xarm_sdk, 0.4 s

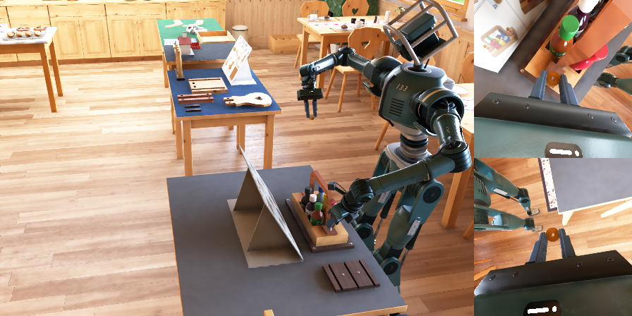R 349 -281 1065, 0 48 -88, 100 1 0, 24. L 498 389 944, 20 -43 -88, -91 -42 0, 25. Base. Camera 1097 1603 1904, -18 -86 -47, -98 20 1
right.set_servo_cartesian([348.9, -281.1, 1064.8, 179.8, -28.6, 90.6])
right.set_gripper_position(188)
left.set_servo_cartesian([497.7, 389.2, 944.4, -179.7, -28.0, -65.5])
left.set_gripper_position(196)
base.move(0.0, 0.0, 0.0)

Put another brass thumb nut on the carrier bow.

right.set_servo_cartesian([348.9, -281.2, 1064.9, 179.8, -28.7, 90.6])
right.set_gripper_position(0)
left.set_servo_cartesian([499.4, 385.7, 941.9, -179.7, -28.0, -65.5])
left.set_gripper_position(0)
base.move(0.1, 0.0, 0.0)
